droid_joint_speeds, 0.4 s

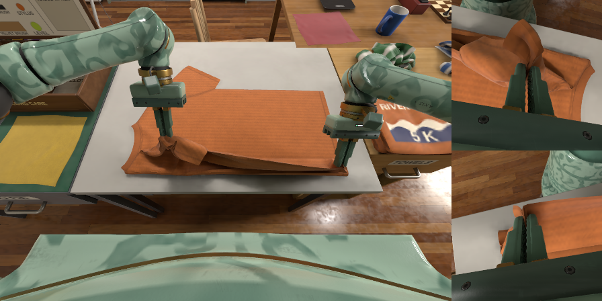R joints 76 57 -85 100 151 -133 95, 351 -305 840, -63 2 -78, 2 100 1, 3. L joints 86 33 -85 93 154 -131 110, 410 153 890, -54 1 -84, 1 100 1, 5. Torso joints 272. Base. Head 0 63. Camera 157 0 1287, 45 0 -89, 0 -100 0

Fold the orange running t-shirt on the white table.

[-0.09, 0.15, 0.06, 0.25, -0.16, 0.15, 0.00, 1.00, -0.08, 0.20, 0.08, 0.55, -0.15, 0.14, 0.24, 0.94, 0.001, 0.000, 0.000, 0.000, 0.00, 0.00]
